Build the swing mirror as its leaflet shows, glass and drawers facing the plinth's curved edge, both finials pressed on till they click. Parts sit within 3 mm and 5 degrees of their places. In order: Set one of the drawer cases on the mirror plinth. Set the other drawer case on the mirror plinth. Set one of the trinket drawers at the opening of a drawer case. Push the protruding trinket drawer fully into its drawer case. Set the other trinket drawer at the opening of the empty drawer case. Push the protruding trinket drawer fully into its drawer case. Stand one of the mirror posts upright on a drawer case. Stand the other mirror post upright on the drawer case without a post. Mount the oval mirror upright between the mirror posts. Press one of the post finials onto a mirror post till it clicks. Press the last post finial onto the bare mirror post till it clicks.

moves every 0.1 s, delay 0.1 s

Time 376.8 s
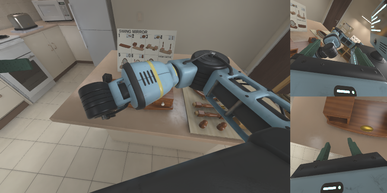C546 R464593322486582556597499526056e545545317 L449521283592506539539464415110e373585235

hold
hold
hold
hold
R522496500499497500497
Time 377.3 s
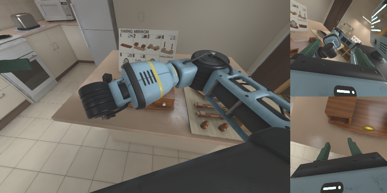C546 R464593322485582556597500526056e544545317 L449521283592506539539464415110e372585234

R544491500499493499500
R554490502499492499496
R554492502498491499496
R553494504498490498500e566495495
R552496507498489498497e568496488
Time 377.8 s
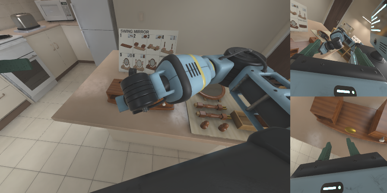C546 R488589323479583551592499539049e568544319 L449521283592506539539464415110e372585234

R552498509498489499500e570500481
R552500509498489499500e569503475
R552501509498489499500e567504468
R551500509499489499496e564502461
R551500507499489499500
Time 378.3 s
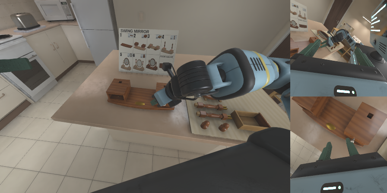C546 R516588327470585543582499557042e606544308 L449521283592506539539464415110e372585234

R552501505499489499500
R553501505499490499500
R552500503500490500495
R552500498500489500500
R552500494499489500500
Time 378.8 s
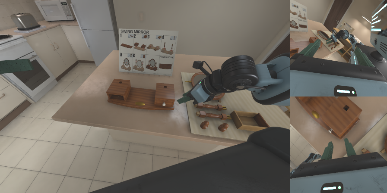C546 R545589329463586536569500572037e633546281 L449521283592506539539464415110e372585234

R551500490500489500500
R551501488500489500496
R551500487500488500500e513504449
R551500488500488500500e508507455
R551500490500489501500
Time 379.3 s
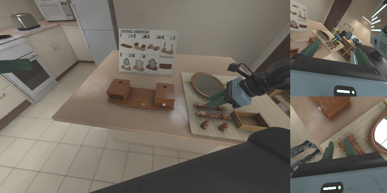C546 R574588322455585527552501585033e645547250 L449521283592506539539464415110e372585234

R552500493500489501495
R553501496500488501500
R553501499501488501500e500504488
R552503500501490501500e500505493
R550505500501491501500e500503498
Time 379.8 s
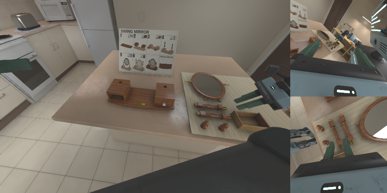C546 R602588319448583518533501594028e646549235 L449521283592506539539464415110e372585234

R549508500500492500500e500501503
R547509501500493500500e500500506
R546510501500494501500e500500509
R543510501501494501500e500500511
R527507500
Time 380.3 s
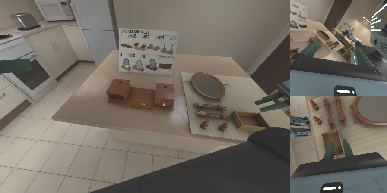C546 R626592319444582512521501598028e646550236 L449521283592506539539464415110e372585234

R509503500500499499500
hold
hold
R494513502
R489526503500499500500
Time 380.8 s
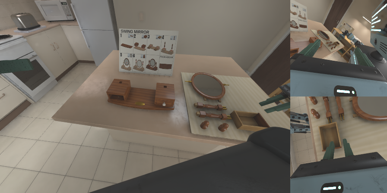C546 R633595319444582510518500598028e646550238 L449521283592506539539464415110e372585234

R489528502
R492523502
R494520501500500500500
R496517501
R498510500
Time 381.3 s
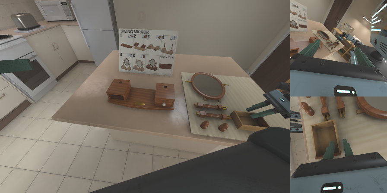C546 R628608320444582509517500599028e646550240 L449521283592506539539464415110e372585234

hold
R500500500
hold
R500500500500500500472
hold
hold
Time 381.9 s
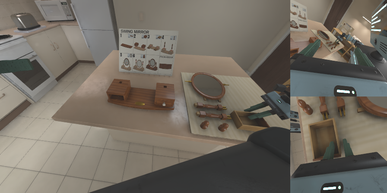C546 R628610320444582510517500599026e646550240 L449521283592506539539464415110e372585234

hold
hold
hold
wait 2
R499484500500501500500e500502496
R496468500499502499500e500502494
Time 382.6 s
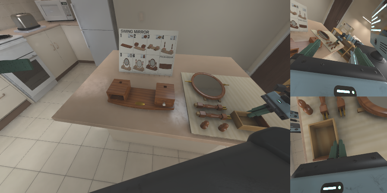C546 R628609320444582509517500599004e646550240 L449521283592506539539464415110e372585234

R489457500499505498500e500500491
R482452501498508498500e500497491
R473454500498510497500e500497494
R465461500498512497500e500498498
R457473500498512498500
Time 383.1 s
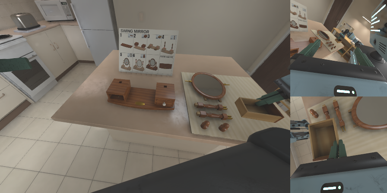C546 R618585320449585515531502595004e646549236 L449521283592506539539464415110e372584234

R450483500498512498500
R447493499498512498500
R446497500499512498500
R446500501499512499500
R446500503499513499500
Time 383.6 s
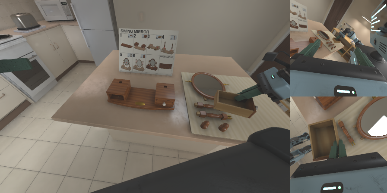C546 R593579320457588522550502587004e646547239 L449521283592506539539464415110e372585234

R447500507499513499500
R447501510499514499500
R448501512500515499500
R449500514500515499500
R448500513500516499500e472495563
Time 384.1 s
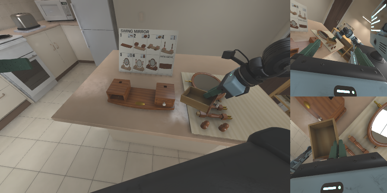C546 R561579326468589532572501569004e642545262 L449521283592506539539464415110e372585234

R447500509501517499500
R448498502501517499500
R448500495501516500500
R448499491502516500500
R448500489502516500500e439490547
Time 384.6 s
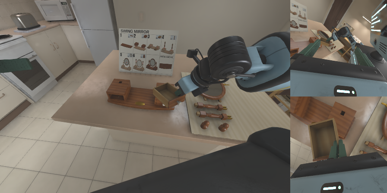C546 R535579328480589540588499547004e621543296 L449521283592506539539464415110e372585234

R448500489502515501500e435487539
R447499490502514501500
R447499491502513501500
R447501493502513501500e429491517
R446501494502512501500e431482508
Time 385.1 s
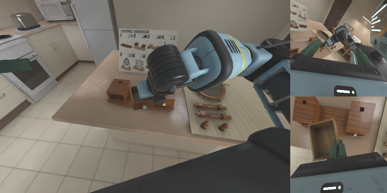C546 R503579323493587548598498518004e584538316 L449521283592506539539464415110e372585234

R447504494503512501500e433481501
R450511494503512501500e436483495
R454519496503511501500e442495493
R462528498503510502500e451509493
R470537498503509502500
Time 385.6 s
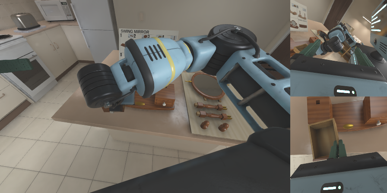C546 R476585321505584554600498495004e549530317 L449521283592506539539464415110e372585234

R478542500502507502500
R483542502502506501500
R491530507501504501500
R498515511
R501506508
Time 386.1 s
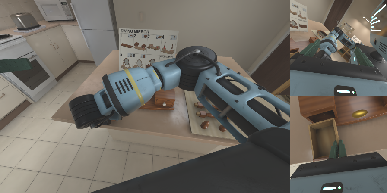C546 R467604323510582556599500483004e533542314 L449521283592506539539464415110e372585234

R501502503500500500500
hold
hold
R500499504501501500500
R500498508502502499500
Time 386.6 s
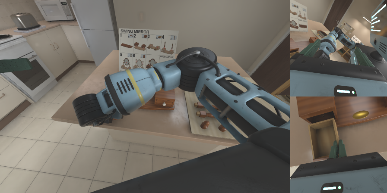C546 R467604324510582556599500483004e534543314 L449521283592506539539464415110e372585234

R500498506
R500499502
hold
hold
R501501503
R501501506
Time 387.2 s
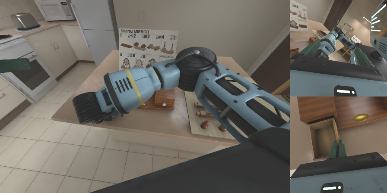C546 R467604327511581557598499481004e533542314 L449521283592506539539464415110e372585234

R502501508
R502500507
R501500504
hold
hold
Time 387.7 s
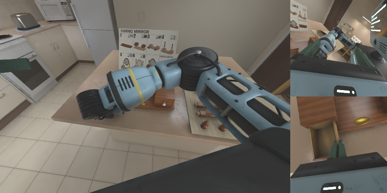C546 R468604330511581557598499481004e534542314 L449521283592506539539464415110e372585234

R502500512
R504500524
R504500529
R504500527
R502500516
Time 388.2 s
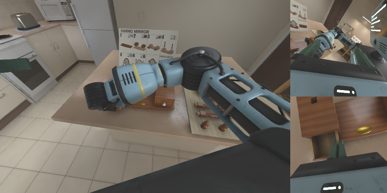C546 R470604340512581557598499481004e537543315 L449521283592506539539464415110e372585234

R501500505
hold
hold
R500500500500500500516
hold
hold
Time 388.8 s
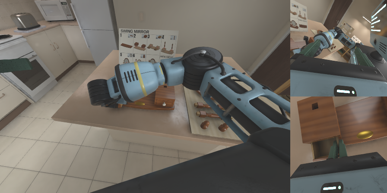C546 R470604342511581557598499481014e538543316 L449521283592506539539464415110e372585234

hold
R499497499
R499484494
R496473489500500500519e496481497
R487478483e487485494
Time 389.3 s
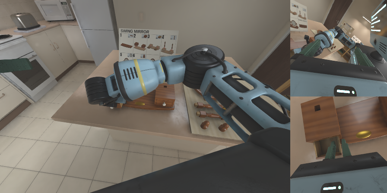C546 R470600341511581557598499481020e538541316 L449521283592506539539464415110e372585234

R477490478500500500530
R474502477
R477508480
R486518488
R496524497
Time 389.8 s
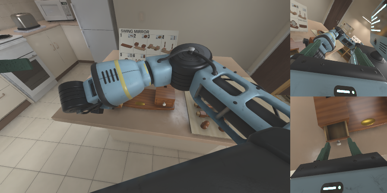C546 R459597331511581557598499481055e527539311 L449521283592506539539464415110e372585234

R501520508
R502510516
R504504520
R504501521
R504500522
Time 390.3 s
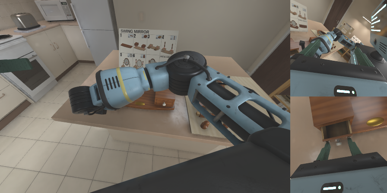C546 R459605337511581557598499481055e527544311 L449521283592506539539464415110e372585234

R503500520
R502500516
R502500511
R501500506
hold
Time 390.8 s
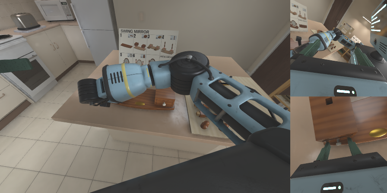C546 R461605345511581557598499481055e529544312 L449521283592506539539464415110e372585234

hold
hold
R499486488500499500500
R502472477499498500500
R515468478498494500500
R530470486497490500500
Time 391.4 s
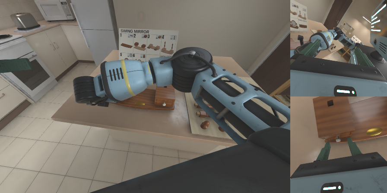C546 R461599340510582557599499483055e530541313 L449521283592506539539464415110e372585234

R541475492497487500500e553478512
R546481494496485500497
R546488494496484500500
R544494494497483500500
R542498494497483501500
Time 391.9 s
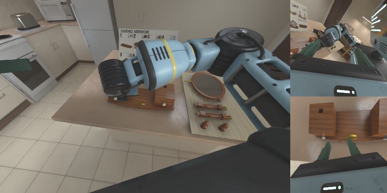C546 R481587335496585553600500508052e558532318 L449521283592506539539464415110e372585234

R542500494497482501500
R541501494498482501500e562504488
R541500494499483501497e561502482
R541500494499483501497
R540500495500482502500
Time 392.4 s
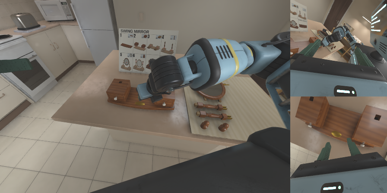C546 R504587331477586546592503540050e592534313 L449521283592506539539464415110e372585234

R540502495500482502500
R540500495501483502500
R540499495501483502500
R540499496502483503500
R540499496502482503500
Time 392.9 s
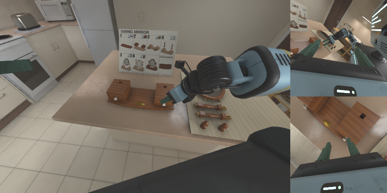C546 R526587329460584536573505568049e623541294 L449522283592506539539464415110e372585234

R541500495503482503497
R541500495504483504500
R541500494504483504500
R542501493504483504500
R543504492504483505500e513511456
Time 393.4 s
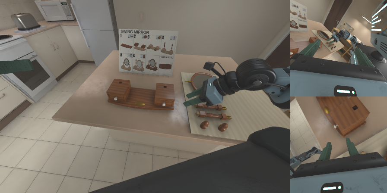C546 R549587325444579525547505588046e641547266 L449522283592506539539464415110e372585234

R543509493504485504500e509512461
R542514494504487504500e506511467 Le499500503
R541517494504489504500e505506473
R537520495503490503500e503504479
R523515497502494501500e502503490
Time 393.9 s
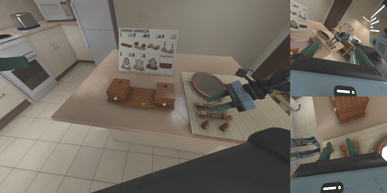C546 R572592321432572515523501597046e646551245 L449520283592506539539464415110e372584234

hold
hold
hold
R494512503499500500500
R489524505
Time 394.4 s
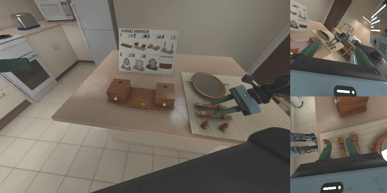C546 R578596320431571513518499598046e646552242 L449521283592506539539464415110e372584234

R488526505499500500500
R490522504
R493519502
R495516501
R497510500
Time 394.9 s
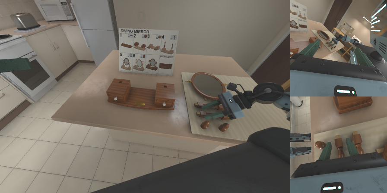C546 R573608322431571512517500598046e645551249 L449521283592506539539464415110e372584234

hold
hold
hold
R500500500500500500465
hold
